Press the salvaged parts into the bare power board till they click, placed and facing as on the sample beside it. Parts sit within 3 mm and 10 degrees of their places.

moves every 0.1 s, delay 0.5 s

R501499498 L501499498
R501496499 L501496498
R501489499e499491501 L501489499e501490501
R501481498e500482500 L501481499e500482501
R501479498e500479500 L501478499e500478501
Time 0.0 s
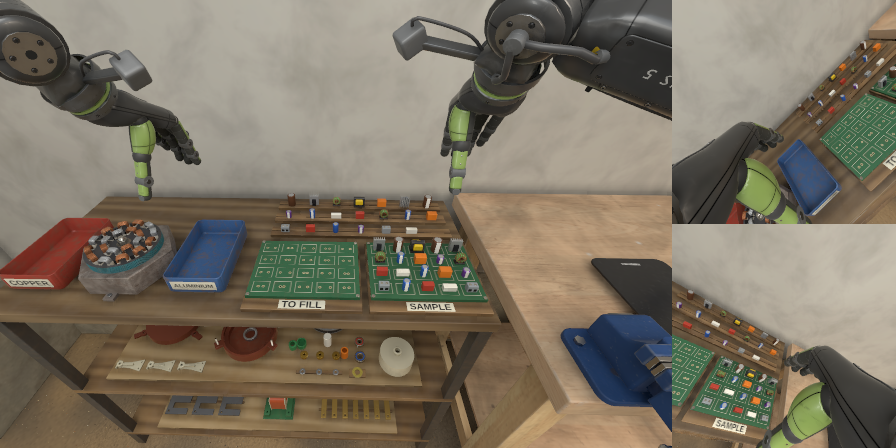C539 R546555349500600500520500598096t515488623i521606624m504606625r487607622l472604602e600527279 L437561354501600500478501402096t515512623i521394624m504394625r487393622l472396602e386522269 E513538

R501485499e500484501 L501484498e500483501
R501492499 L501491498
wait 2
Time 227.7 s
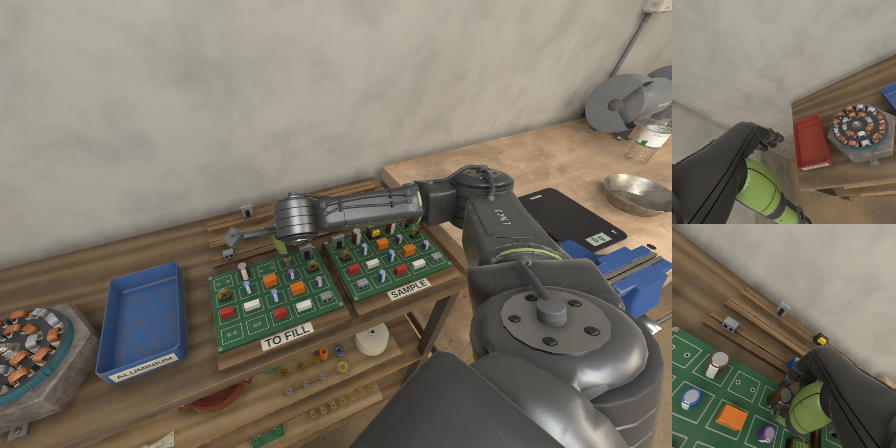C545 R474631358498600500466499594008t515531624i515563625m507545563r490543556l478541551e560579343 L362557248500600501567501425096t515512623i521394624m504394625r487393622l472396602e402519158 E458543

R502502500
Rt504534485
hold
hold
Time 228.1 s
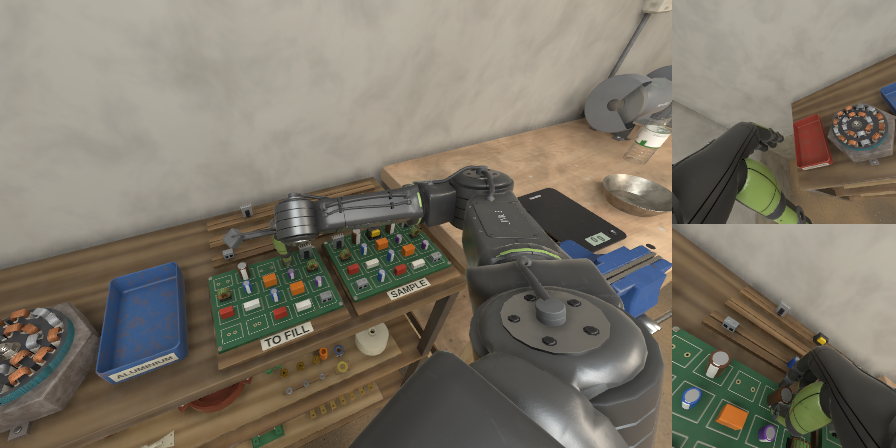C544 R474631358498600500466499594008t515531624i515563625m507545563r490543556l478541551e560579344 L362557248500600501567501425096t515512623i521394624m504394625r487393622l472396602e401519158 E458543

R502503499499500500500t502518494i503482494
R502503499498500500500t501500500i500499500
R502502499498500500500t500498500i500502500
Rt500496500i500504500
R502500499t500493500i500506500m500499503r500499502l500499502
R501496499t500493500i500507500m500499507r500498505l500499504
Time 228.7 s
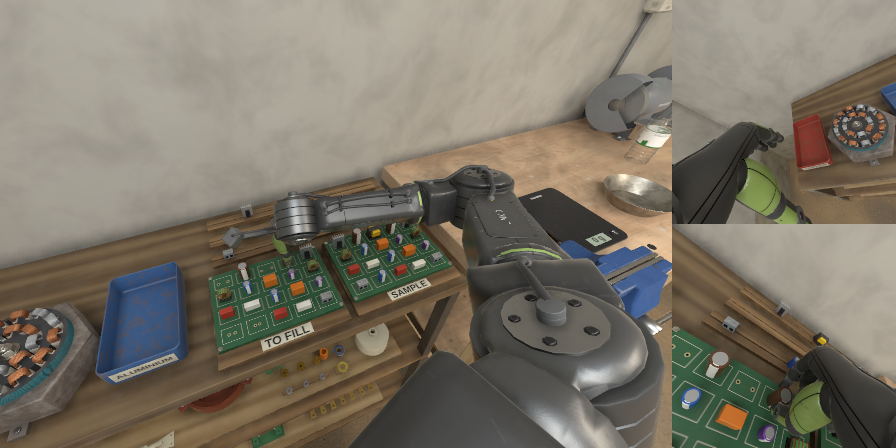C545 R474631357499600500466500594008t515531624i515563625m507545563r490543556l478541551e560579343 L362557248500600501567500425096t515512623i521394624m504394625r487393622l472396602e402519158 E458543

R501491499t500496500i500504500m499499508r500499504l500499503
R501486500i500501500m499500506r500497504l501499505
R500478505m499500505r500498504
R498473511500499500500m500500502l501499504
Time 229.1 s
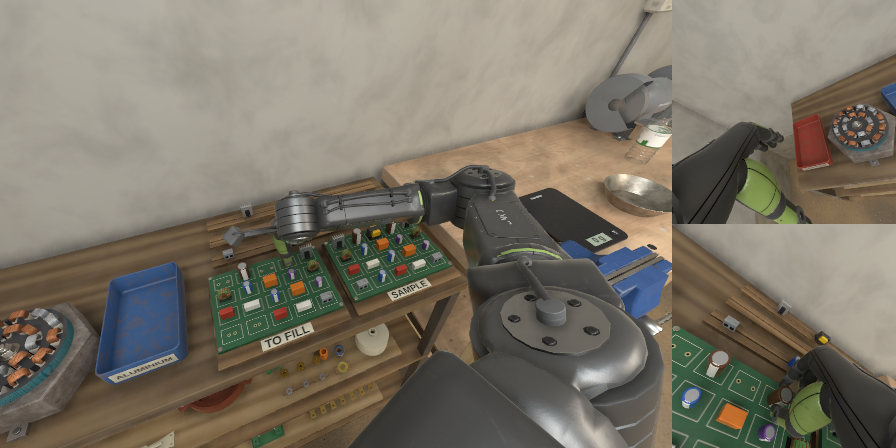C545 R474632357498600498466502594012t515528624i515566625m507545563r490543556l478541551e560579343 L362557248500600501567500425096t515512623i521394624m504394625r487393622l472396602e402519157 E458543

R496480522501498500500m500500502r500500502l500500502
R495493531501497499500r500500502
R494509536501496499500l500500501
R495520535501496499500m500500501
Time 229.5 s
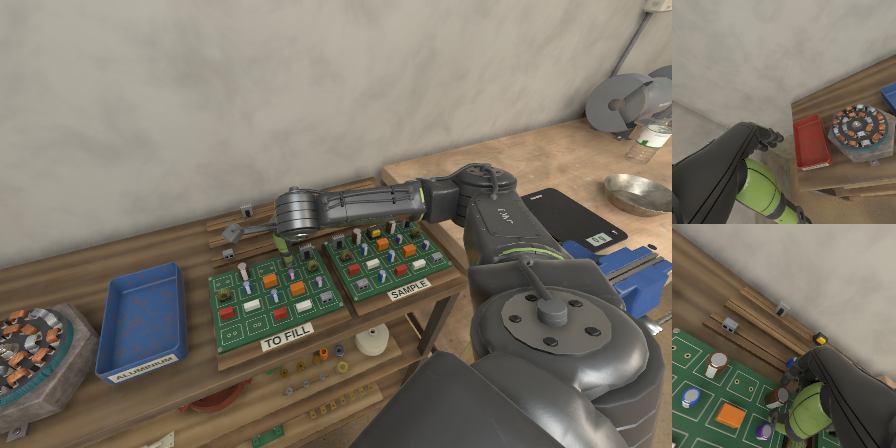C545 R475629357498600498466501594020t515522624i515572625m506543571r490541561l478540555e561577343 L362557248500600501567500425096t515512623i521394624m504394625r487393622l472396602e402519157 E458543

R497520525r500501501e493502501
R499514515501499500500e495500501
R500506506e498502500
R501502501
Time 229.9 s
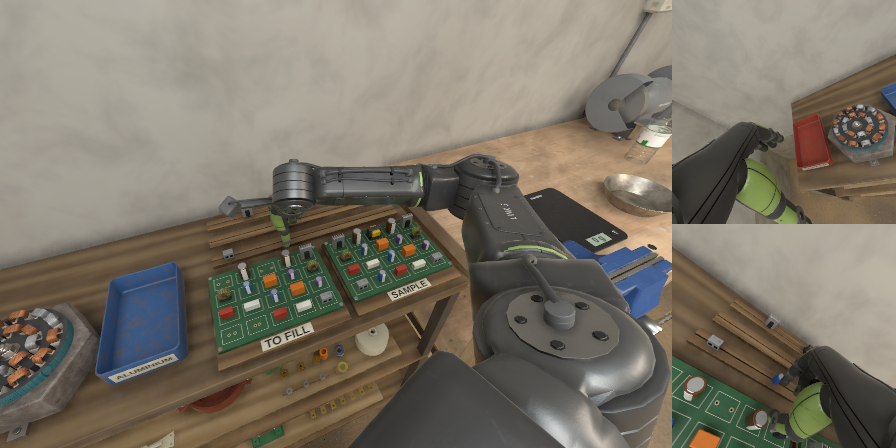C545 R473621366499600499463501593020t514522624i515572625m506543573r490540565l478539559e559575344 L362557248500600501567500425096t515512623i521394624m504394625r487393622l472396602e402519157 E458543

hold
hold
R500503499t501504500i500496500
R500508499
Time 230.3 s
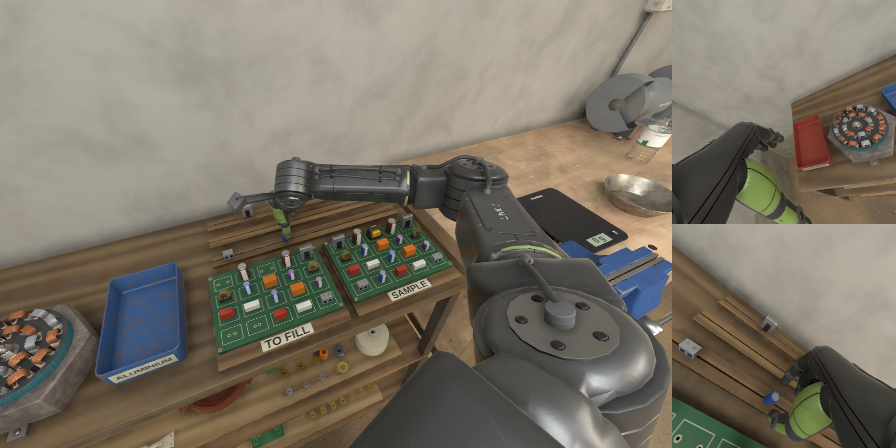C545 R470629377500600499460501592020t515522624i515572625m506543574r490540566l479539560e557576344 L362557248500600501567500425096t515512623i521394624m504394625r487393622l472396602e402519157 E458543

R501510499i500496500
R501508500t500503500i500496500
R501505500i500496500
R501503499t500503500i500496500
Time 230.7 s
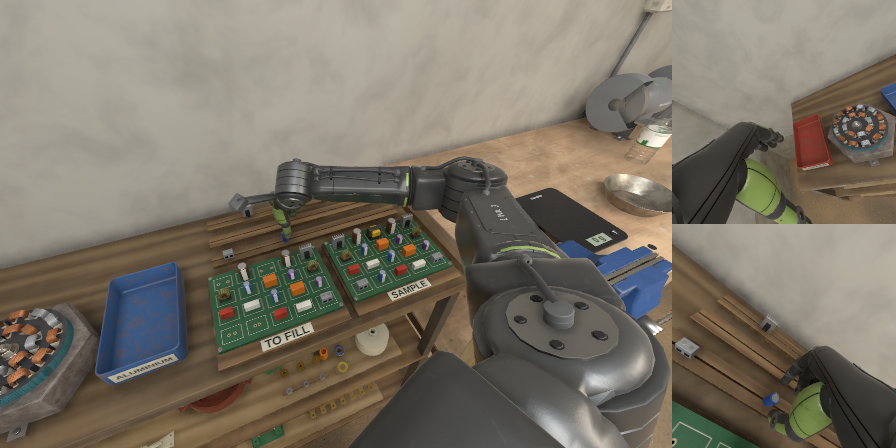C545 R470629378500600500460500591020t515522624i515572625m506543574r490540566l479539560e557576344 L362557248500600501567500425096t515512623i521394624m504394625r487393622l472396602e402519157 E458543

Rt500503500i500496500
Rt500503500i500496500
Rt500503500i500495500
R501498500t499503500i500495500
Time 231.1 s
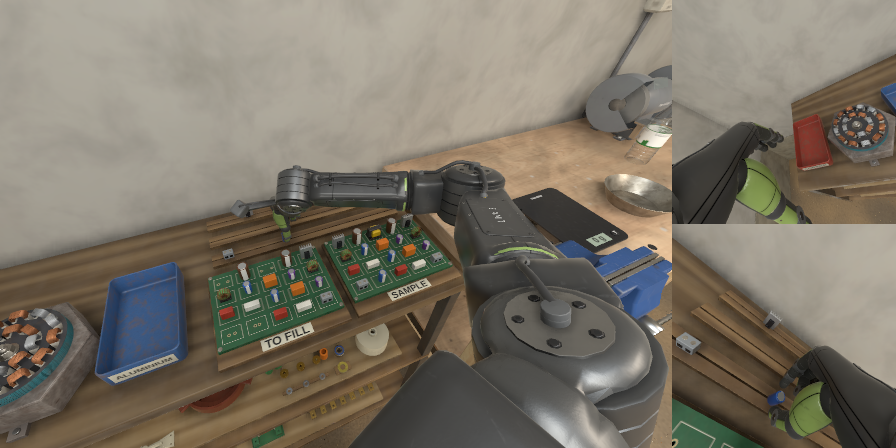C545 R470633378500600500460500591014t515526624i515567625m506543574r490540566l479539560e556578344 L362557248500600501567500425096t515512623i521394624m504394625r487393622l472396602e402519157 E458543

R501495500t500503500i501495500
R501490499500499500500t500499500i500499499
R500481496500495500500t501505499i501494498m500500499r500500499l500500499
R500473493500490500500t501510497i501490496m500500497r500500497l501500497
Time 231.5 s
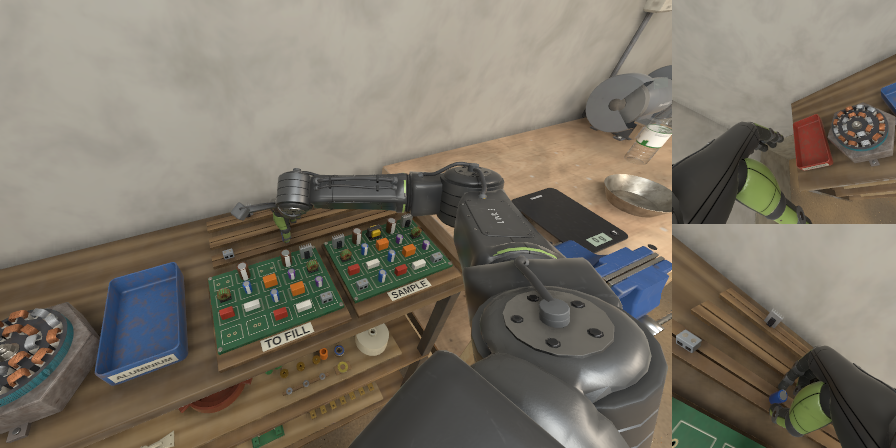C545 R470634378500600500460500592008t515530624i516562625m506543574r490540566l479539560e556578344 L362557248500600501567500425096t515512623i521394624m504394625r487393622l472396602e402519157 E458543

R500469487500481500500t501513496i502489496
R499470481499471500500m500500497r500500497
R498477475499462500500t501513496i502488496m500500497r500500497l501500497
R498486471500456500500i502487496m500500497
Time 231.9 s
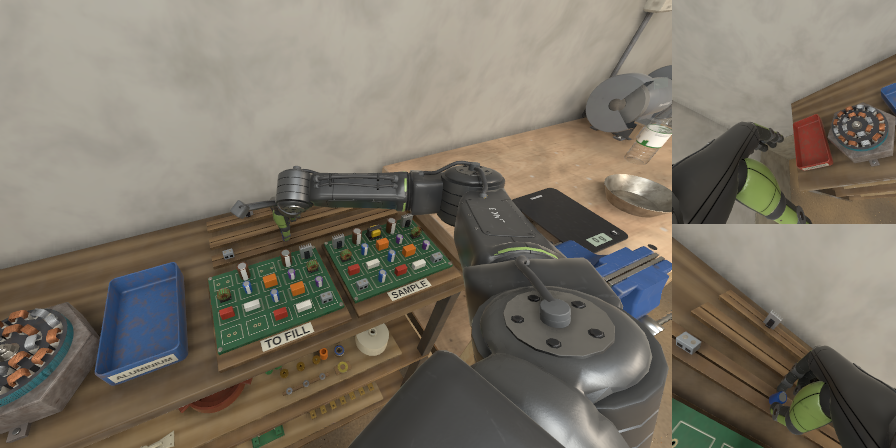C545 R470632378500600500459500591005t515531624i516559626m506543574r490540566l479539560e557578344 L362557248500600501567500425096t515512623i521394624m504394625r487393622l472396602e402519157 E458543

R498493469500453501500m500500497r500500497
R498497469499452501500t502513496m500500497r500500497l500500498
R497499469499452500500e495498502
R496500469499451500500m500500497r499501497l500501498
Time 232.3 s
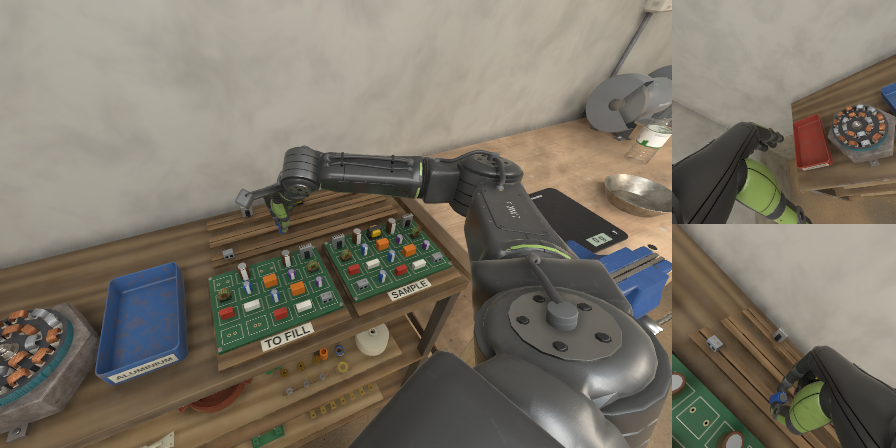C545 R470621372501600499436501577003t515532624i516558625m506543571r490540563l479539557e562573344 L362557248500600501567500425096t515512623i521394624m504394625r487393622l472396602e402519157 E458543

R497500468499451501500
R498500467499452501500
R498499468500452500500m500501498r500501499l500501499
R497500468500452500500
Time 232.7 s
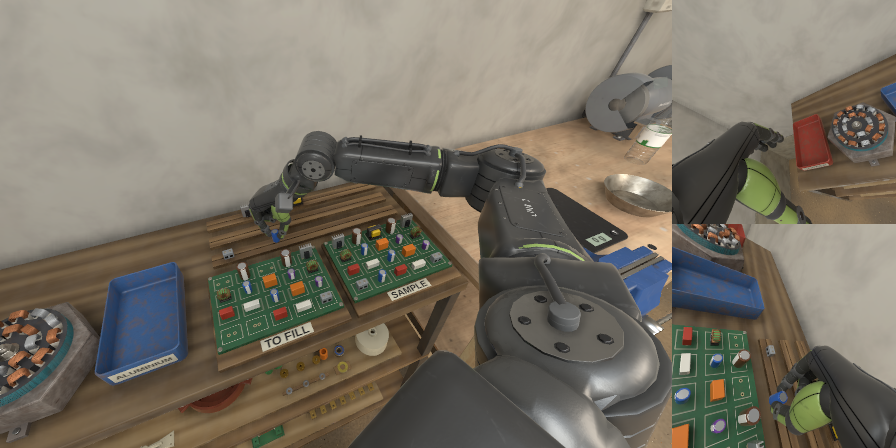C545 R469617360501600500402501519003t515532624i516558625m506544568r491540560l479539554e566571343 L362557248500600501567500425096t515512623i521394624m504394625r487393622l472396602e402519157 E458543

R497501468500452500500
R497504468500452500500r500501499l500501499e460505502
R498510468499452500500e458505500
R498515469499453500500e458507497
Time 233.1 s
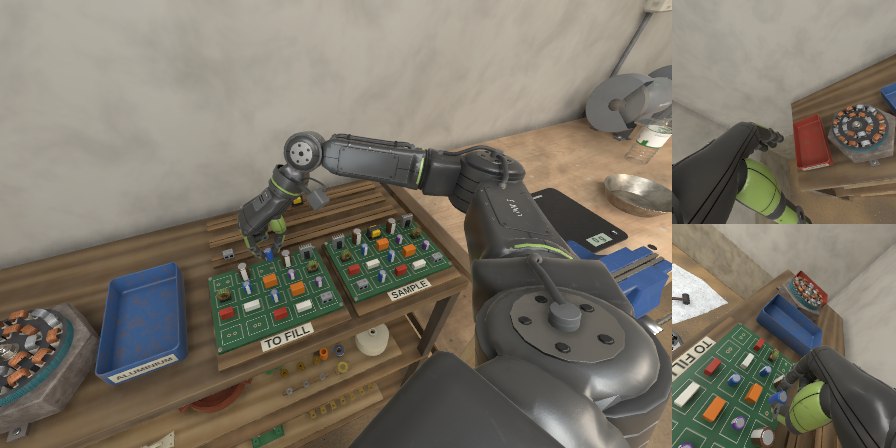C545 R468617346500600499413500450003t515532624i516558625m506544565r490541557l479540552e559572344 L362557248500600501567500425096t515512623i521394624m504394625r487393622l472396602e402519157 E458543

R498518473500459501500e463509495
R498518478500466501500e469508494
R500515485500476500500
R501509490500485500500
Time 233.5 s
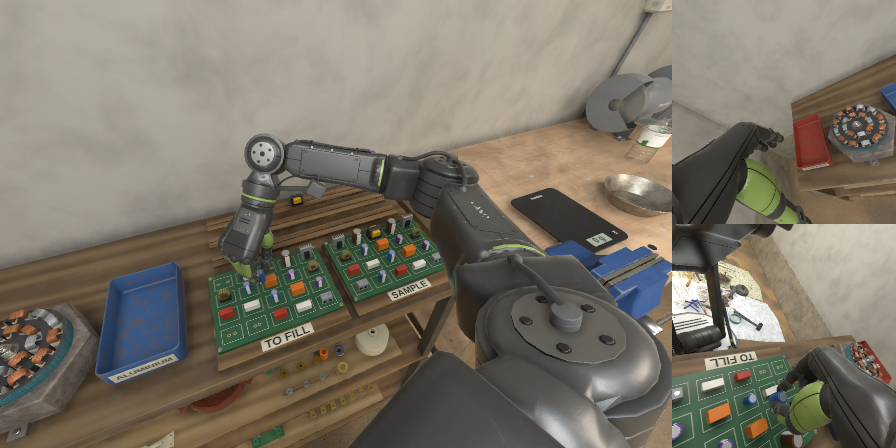C545 R466618333500600500467500405004t515532624i516558625m506545563r490542556l478541551e543576346 L362557248500600501567500425096t515512623i521394624m504394625r487393622l472396602e402519157 E458543

hold
hold
R501499500500500500500
hold
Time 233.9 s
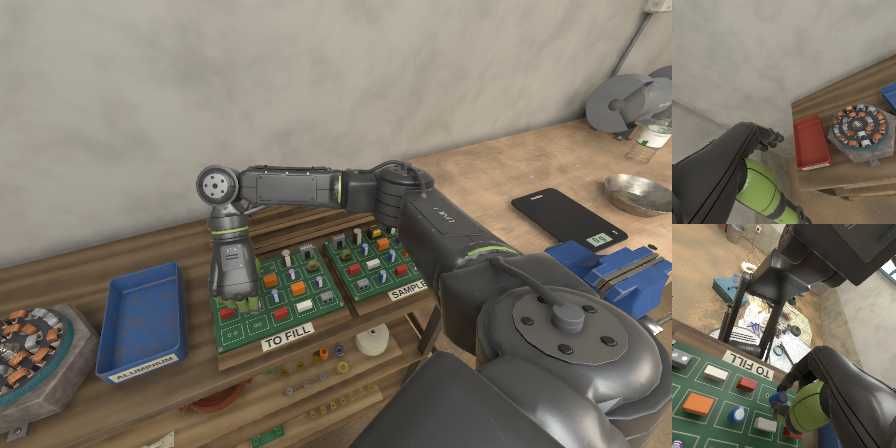C545 R465625321500600499528499404004t515532624i516558625m506545563r490542556l478542551e528579344 L362557248500600501567500425096t515512623i521394624m504394625r487393622l472396602e402519157 E458543

hold
R502501500501502500500
R502503499
R503504499501502500500
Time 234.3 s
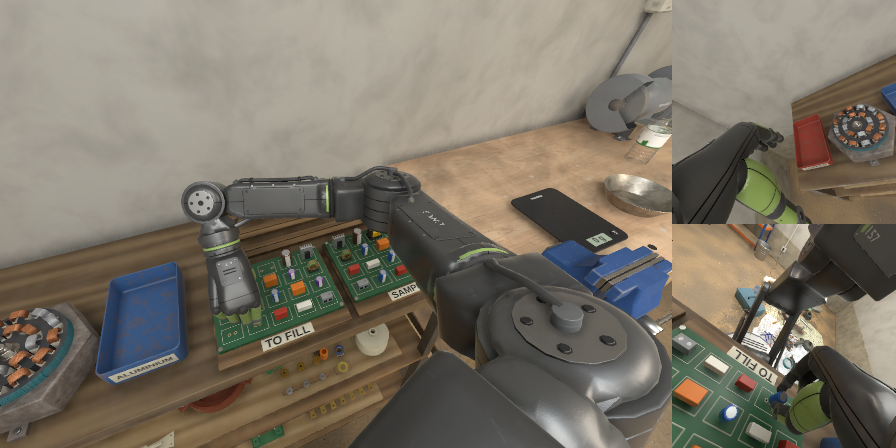C545 R465628319500600499541499409004t515532624i516558625m506545563r490542556l478542551e525580343 L362557248500600501567500425096t515512623i521394624m504394625r487393622l472396602e402519157 E458543

R502503500
R501504500
R501505500
hold
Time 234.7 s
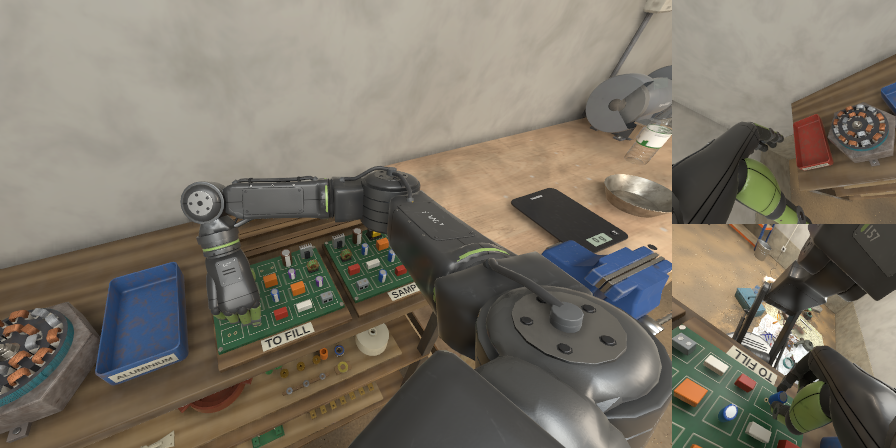C545 R465628319500600499540499408004t515532624i516558625m506545563r490542556l478542551e525580343 L362557248500600501567500425096t515512623i521394624m504394625r487393622l472396602e402519157 E458543

hold
hold
R502503501499498502500t504522492i504479491r500501501l500500501
R502504501498497503500t505533485i506469483
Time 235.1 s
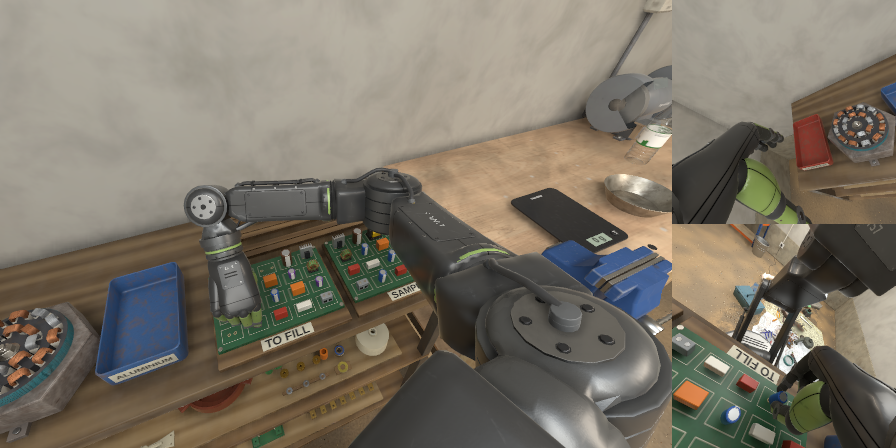C545 R465630319500600500538500408004t515532624i516558625m506545563r490542556l478542551e525581343 L362557248500600501567500425096t515512623i521394624m504394625r487393622l472396602e402519157 E458543

R502505501i507468482r500501500
R502507501t505533484i507467482
R502509500l501500499
R501511500
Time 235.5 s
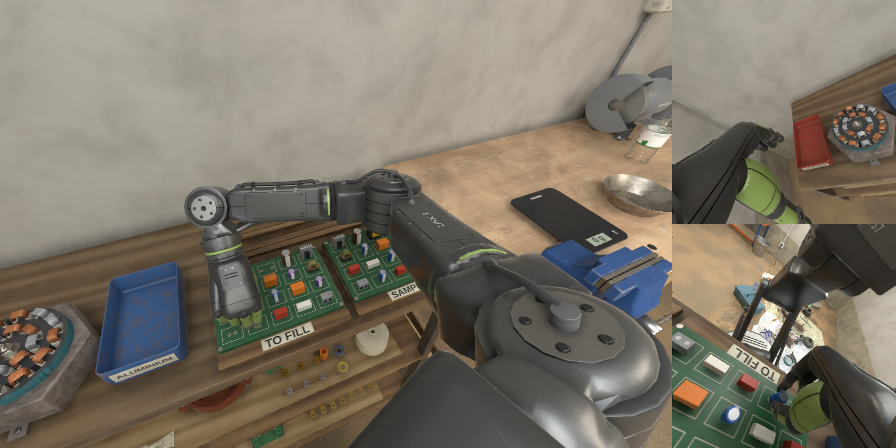C545 R465630319500600500538500408004t515533624i516558625m506545563r490542556l478542551e525581343 L362557248500600501567500425096t515512623i521394624m504394625r487393622l472396602e402519157 E458543

R501512501
R502513501500500500500t503532485i507467481
hold
R502510500
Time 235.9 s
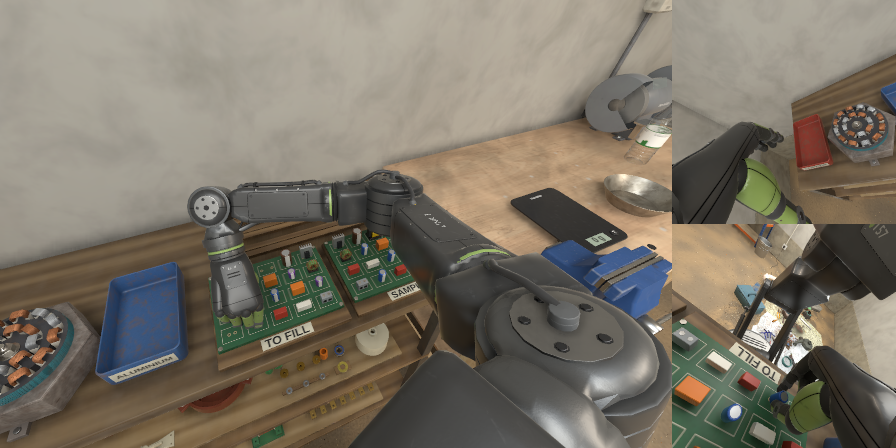C545 R465631319497600498541500409002t516534623i516557625m506545563r490543556l478542551e526582343 L362557248500600501567501425096t515512623i521394624m504394625r487393622l472396602e402519158 E458543

R502506500
R502502500
hold
hold
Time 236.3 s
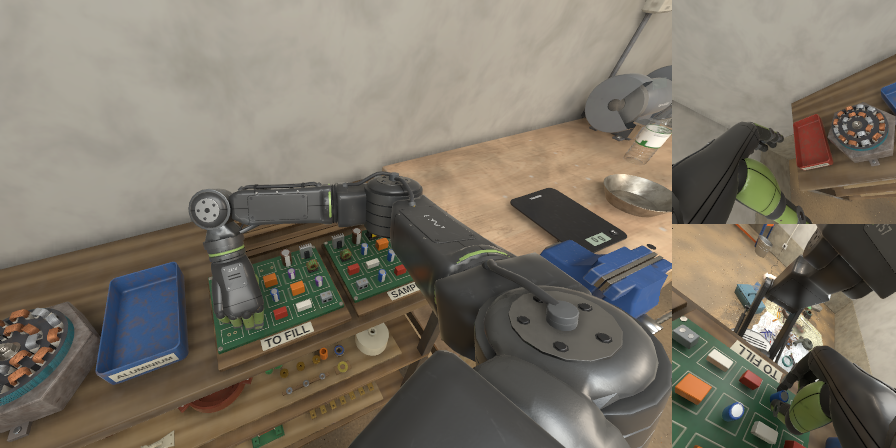C544 R465632319497600498541500409002t516534623i516557625m506545563r490543556l479542551e526582343 L362557248500600501567501425096t515512623i521394624m504394625r487393622l472396602e402519158 E458543

hold
R501502501t502525490i505474488
R501502501501500500500t501509497i502491497
R501502501t500499500i500501500
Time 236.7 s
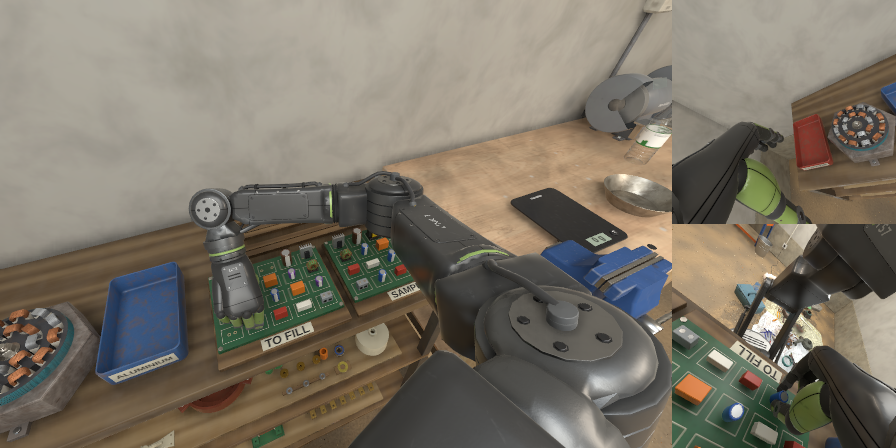C545 R465632319497600498541500409002t516534623i516557625m506545563r490543556l479542551e526582343 L362557248500600501567500425096t515512623i521394624m504394625r487393622l472396602e402519158 E458543

R501501501t500497500i500503500
R501500501t500495500i499504499
R501498501t500483500i499516499m500500502r500498503l500498504
R501494501t499486501i499518499m500499507r500499503l500499503
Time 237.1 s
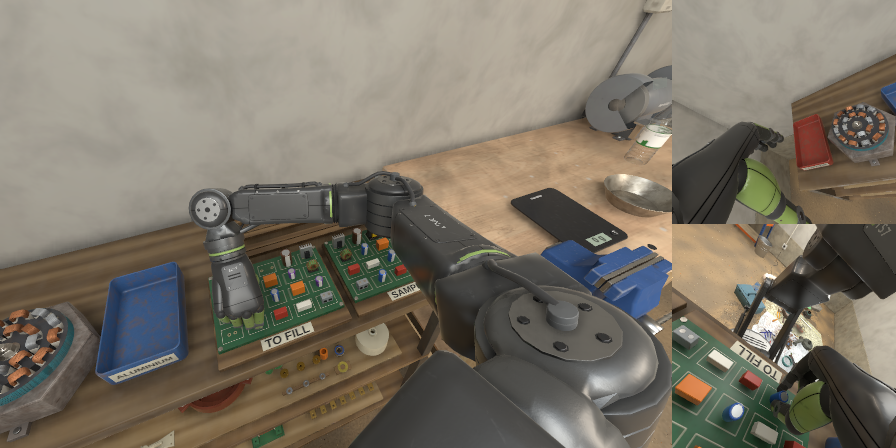C545 R465632319497600498541500409002t516534623i516558625m506545563r490543556l479542551e526582343 L362557248500600501567500425096t515512623i521394624m504394625r487393622l472396602e402519158 E458543

R502489502500502500500t499491501i499513500m500499505r500498507l501498506
R502482508500509500500i500503501m500500506r500500504l500499504
R503477517500517500500m500500505r499500504l500500503
R504480529500527500500m500500505r500500502l500500502e522488506
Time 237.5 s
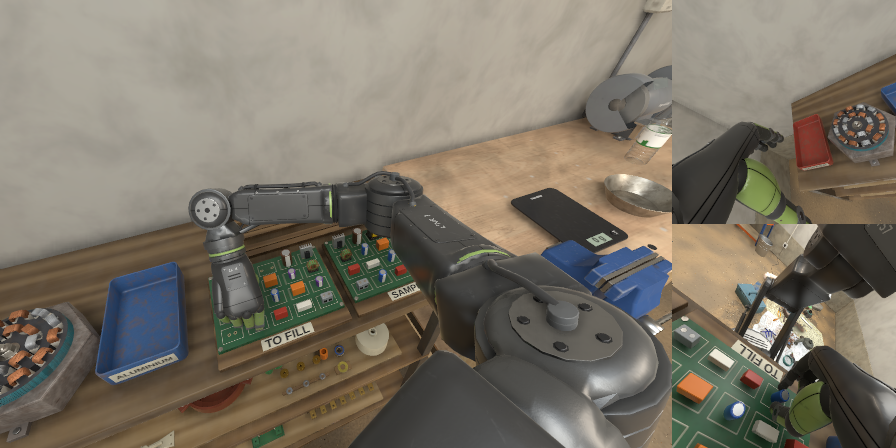C545 R465632319497600499541500409009t516530623i516562625m506545563r490543556l479542551e526582343 L362557248500600501567500425096t515512623i521394624m504394625r487393622l472396602e402519157 E458543

R505486538500535500500i500499500r500500502e529490505
R506492544500541500500e532492504
R506497546500544500500r500499501l500500501
R506499548500545500500r500499501
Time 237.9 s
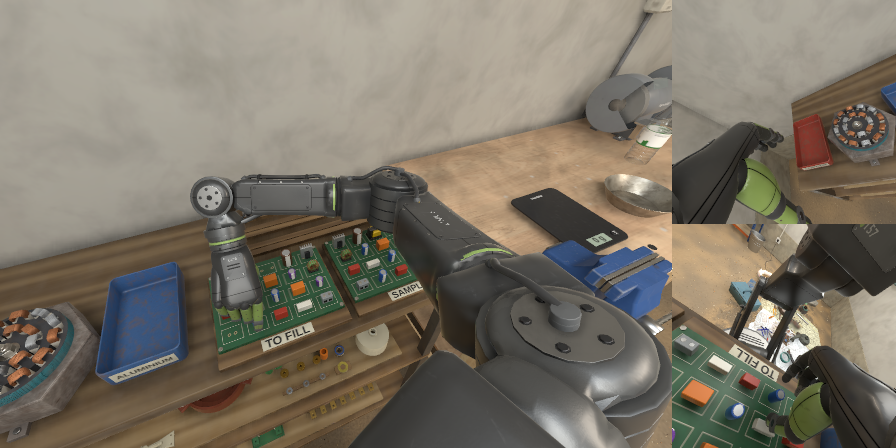C545 R466626322498600500532501405028t515518624i515577625m506544570r490541563l479539557e528580343 L362557248500600501567500425096t515512623i521394624m504394625r487393622l472396602e402519157 E458543

R506500548500545500500
R506500547500545500500r500500501
R505499547500545500500e525494497
R505499547500546500500e520493498
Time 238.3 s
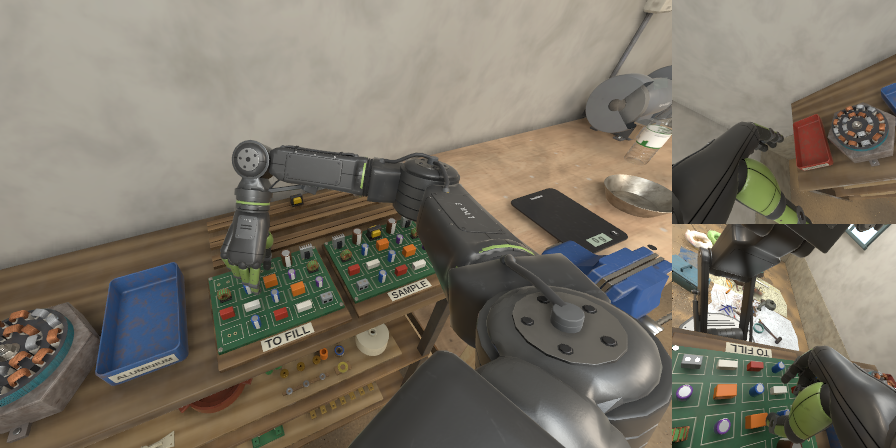C545 R467622338498600501479500402027t515518624i515576626m506544574r490541565l479539558e539576345 L362557248500600501567500425096t515512623i521394624m504394625r487393622l472396602e402519157 E458543

R505499547501546500500e516494498
R505500547501545500500e511493499
R505500547501545500500
R505499547501545500500
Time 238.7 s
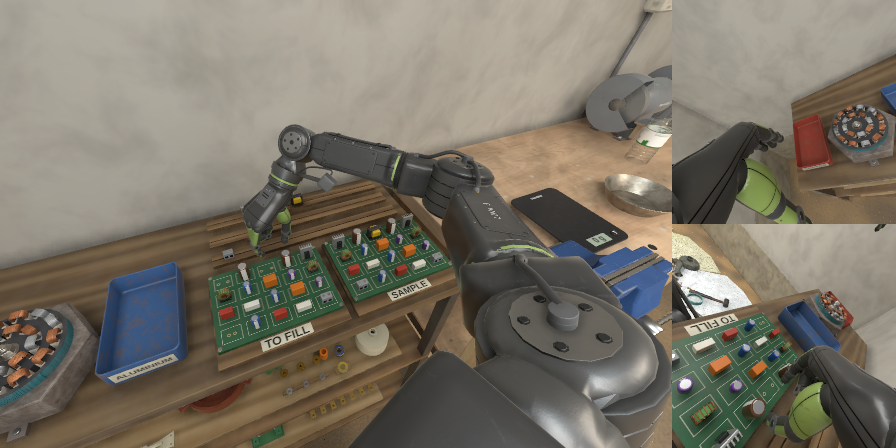C545 R469622359499600501422500437027t515518624i515576626m506544574r490540566l478540559e551575345 L362557248500600501567500425096t515512623i521394624m504394625r487393622l472396602e402519157 E458543

R504499547501545501500
R503502546501546501500
R504506545501545500500
R503510540501539499500
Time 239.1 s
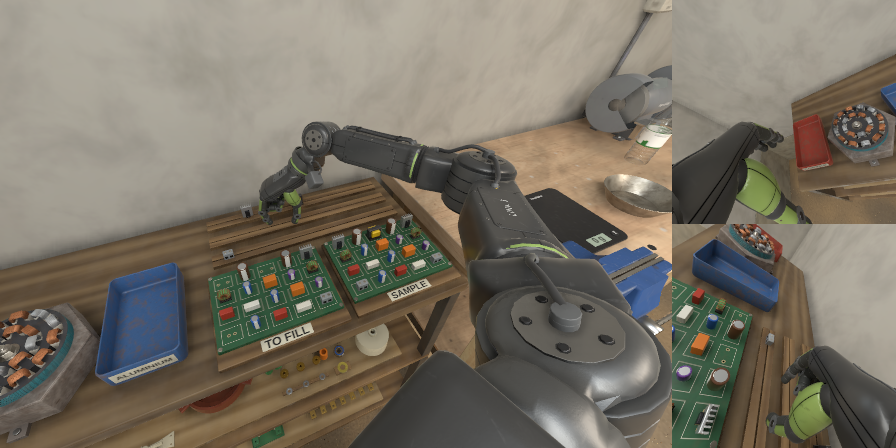C545 R470622380500600500400500500027t515518624i515576626m506544574r490541566l478540559e558573344 L362557248500600501567500425096t515512623i521394624m504394625r487393622l472396602e402519157 E458543

R503514532501532499500
R502513522501523500500
R501509512501514500500
R500503505501507499500
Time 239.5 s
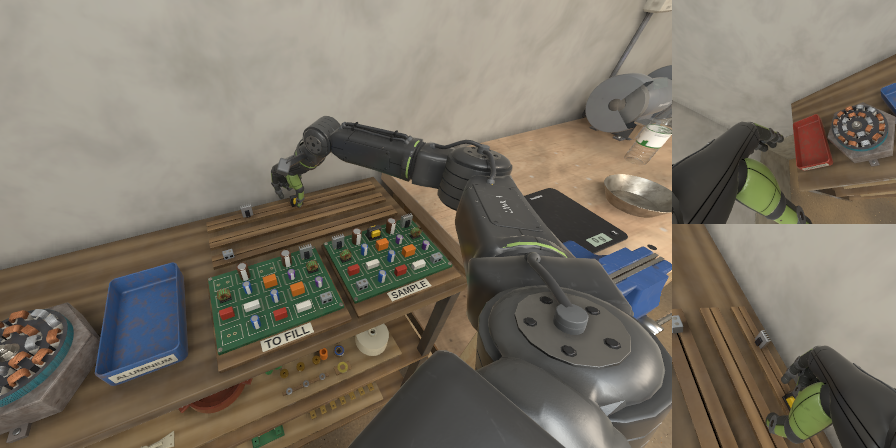C545 R472623401499600499423500563027t515518624i515576626m506544574r490541566l478540559e556571345 L362557248500600501567500425096t515512623i521394624m504394625r487393622l472396602e402519157 E458543

hold
R500499499
hold
hold
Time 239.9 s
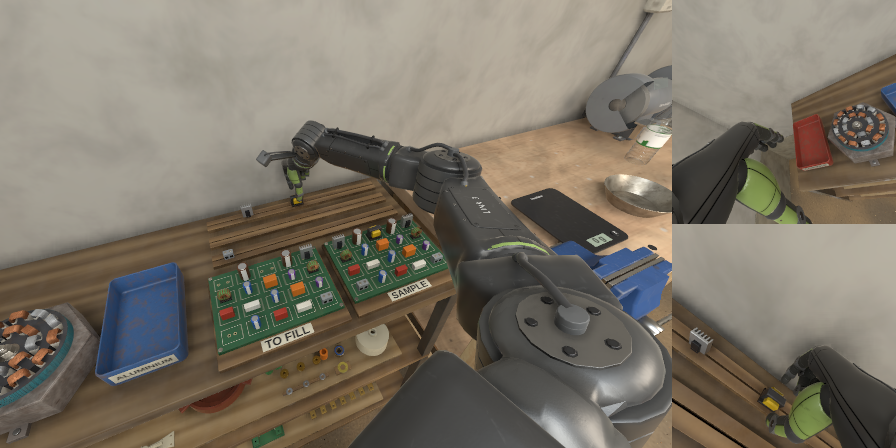C545 R473628414499600500456500590027t515518624i515576626m506544574r490541566l478540559e547573346 L362557248500600501567500425096t515512623i521394624m504394625r487393622l472396602e402519157 E458543

hold
hold
R500499498
hold
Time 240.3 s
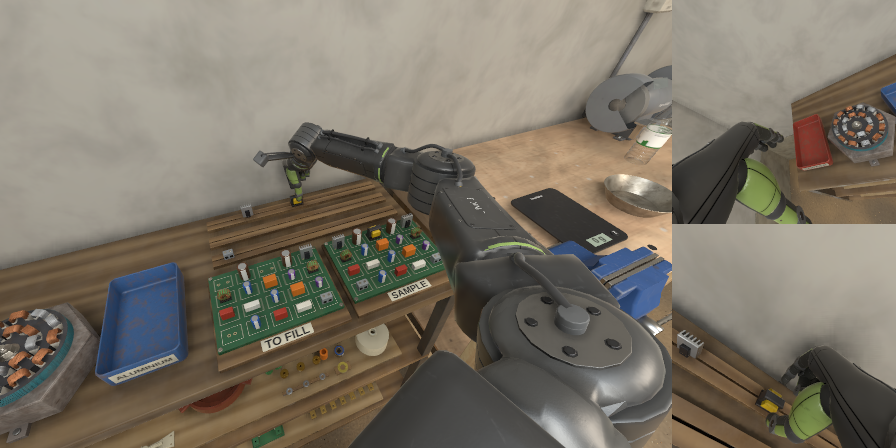C545 R473629415500600500459500591027t515518624i515576626m506544574r490541566l478540559e544573346 L362557247500600501567500425096t515512623i521394624m504394625r487393622l472396602e402519157 E458543

R501499499
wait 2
R502503500500499500500t500505500i500494500
R503507501499499500500
R502509500t500505500i500494500e497501500
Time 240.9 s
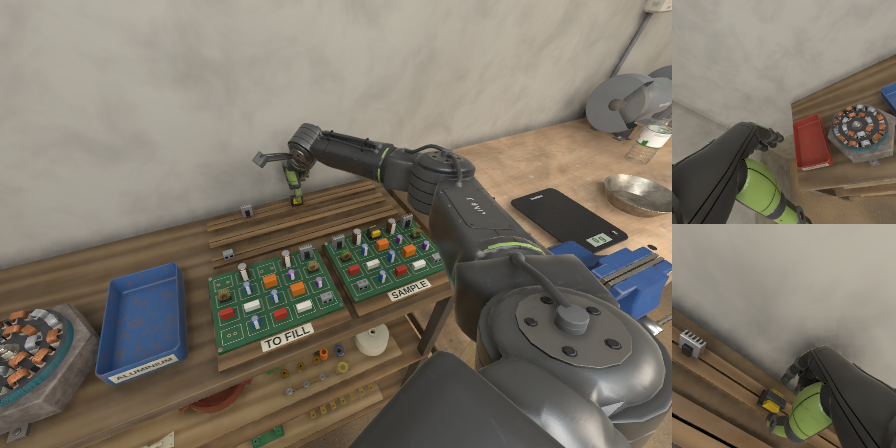C545 R473629414500600500459500591027t515518624i515576626m506544574r490541566l478540559e544573346 L362557248500600501567500425096t515512623i521394624m504394625r487393622l472396602e402519157 E458543

R501509499t500504500i500494500e497501500
R501506500t500504500i500494500
Rt500504500i500494500
R501500499t500505500i500494500
Rt500505500i501494500
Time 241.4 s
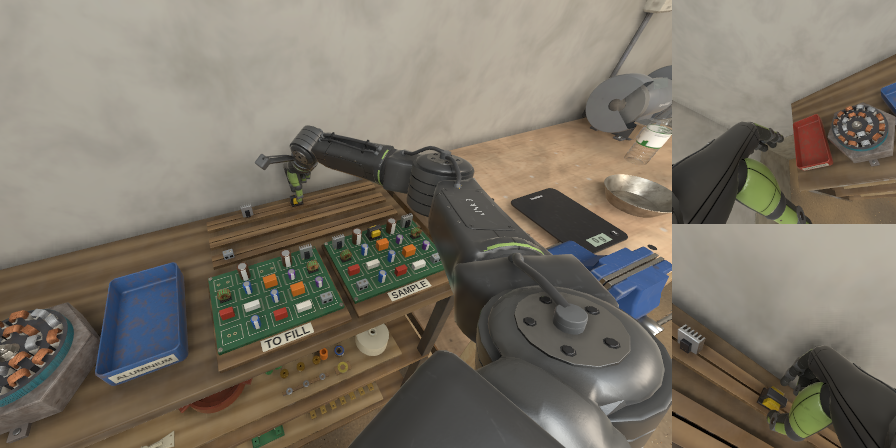C545 R473631415500600499458501591021t515522624i515571626m506544574r490541566l478540559e544574346 L362557248500600501567500425096t515512623i521394624m504394625r487393622l472396602e402519157 E458543

Rt500502499i500496499
R501499499t500507498i501491497m500500499r500500499l501500499
R501496499t501512496i502486495m500500497r500500497l501500497
R501490499t501515496i502485495
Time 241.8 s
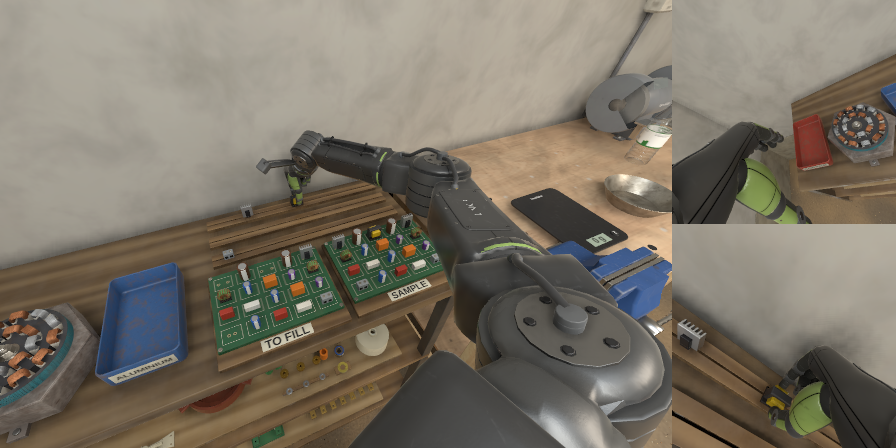C545 R473634415500600499458501591013t515526625i515565626m507544574r490541566l478540559e543574346 L362557247500600501567500425096t515512623i521394624m504394625r487393622l472396602e402519157 E458543

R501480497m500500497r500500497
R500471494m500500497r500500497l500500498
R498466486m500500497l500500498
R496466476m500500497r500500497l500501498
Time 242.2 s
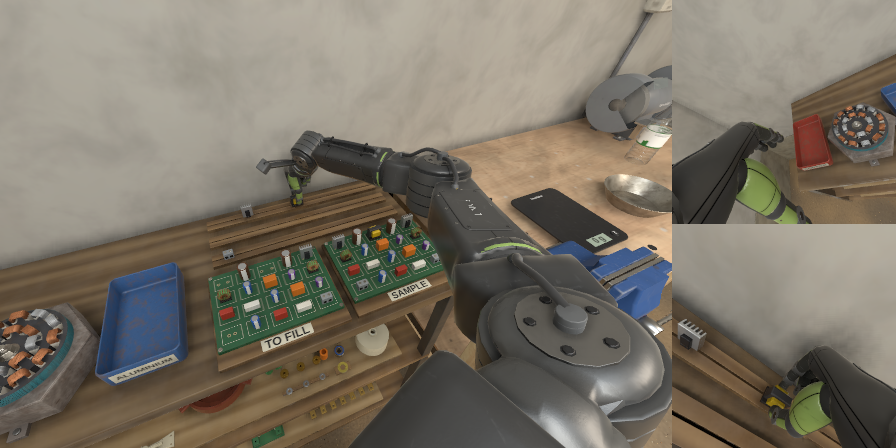C545 R473634415500600499458501591011t515527624i515563626m507544574r490541566l479540559e543574346 L362557247500600501567500425096t515512623i521394624m504394625r487393622l472396602e402519157 E458543

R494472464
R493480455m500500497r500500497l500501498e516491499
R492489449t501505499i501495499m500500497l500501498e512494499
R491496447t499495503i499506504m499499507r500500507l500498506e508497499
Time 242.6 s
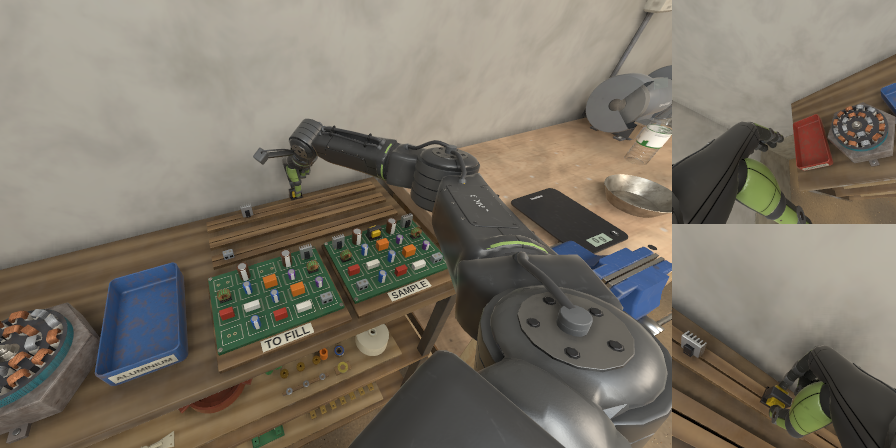C545 R473625413500600499458501591010t515528624i515562625m507544570r490540562l479540555e545572346 L362557247500600501567500425096t515512623i521394624m504394625r487393622l472396602e402519157 E458543

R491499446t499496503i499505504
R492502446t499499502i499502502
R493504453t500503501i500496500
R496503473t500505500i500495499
